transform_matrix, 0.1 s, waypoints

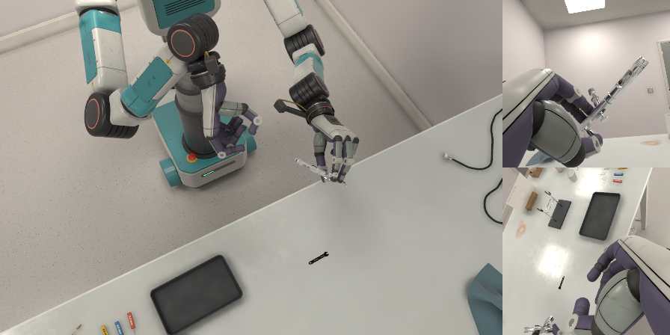R 614 -70 1169, 64 60 -48, 24 -75 -62, 10, tips 18 27 104, 18 68 105, 6 37 87, -9 31 78, -19 32 71. L 707 67 1064, 78 -45 -43, -59 -30 -75, 21, tips 14 -30 122, 23 -66 122, 6 -66 123, -8 -29 64, -17 -31 56. Camera 1019 -266 1928, -42 20 -89, 45 89 -1
right matrix: 0.726 0.241 0.644 0.614 -0.283 -0.749 0.600 -0.070 0.627 -0.618 -0.475 1.169; gripper: 0.010; thumb: 0.018 0.027 0.104; index: 0.018 0.068 0.105; middle: 0.006 0.037 0.087; ring: -0.009 0.031 0.078; little: -0.019 0.032 0.071
left matrix: -0.213 -0.590 0.779 0.707 -0.840 -0.296 -0.454 0.067 0.499 -0.751 -0.433 1.064; gripper: 0.021; thumb: 0.014 -0.030 0.122; index: 0.023 -0.066 0.122; middle: 0.006 -0.066 0.123; ring: -0.008 -0.029 0.064; little: -0.017 -0.031 0.056

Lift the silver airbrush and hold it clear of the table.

right matrix: 0.801 0.116 0.587 0.641 -0.342 -0.716 0.609 -0.033 0.491 -0.689 -0.534 1.153; thumb: 0.017 0.027 0.104; index: 0.017 0.068 0.105; middle: 0.006 0.036 0.087; little: -0.018 0.032 0.071
left matrix: -0.294 -0.367 0.883 0.711 -0.774 -0.451 -0.445 0.054 0.561 -0.814 -0.151 1.080; gripper: 0.007; thumb: 0.018 -0.053 0.113; index: 0.022 -0.056 0.120; middle: 0.006 -0.054 0.119; ring: -0.008 -0.029 0.063; little: -0.016 -0.031 0.057
